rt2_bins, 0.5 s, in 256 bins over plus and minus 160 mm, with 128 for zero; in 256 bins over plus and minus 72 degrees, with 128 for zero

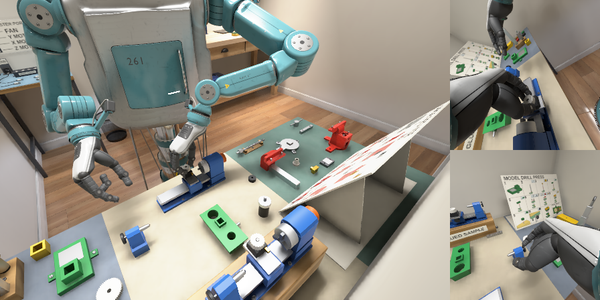R 439 -122 142, 32 56 -76, 87 -50 0, 20, tips 16 23 125, 15 72 125, 7 44 74. L 340 39 83, 1 1 -100, -58 82 0, 15, tips 16 -32 124, 23 -63 125, 7 -62 125. Base. Camera 833 23 503, -77 21 -61, 29 96 -3

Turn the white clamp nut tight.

0 128 128 128 128 128 128 201 128 128 128 128 128 128 128 128 128 129 128 129 127 128 66 249 127 138 131 129 122 130 128 123 130 128 128 128
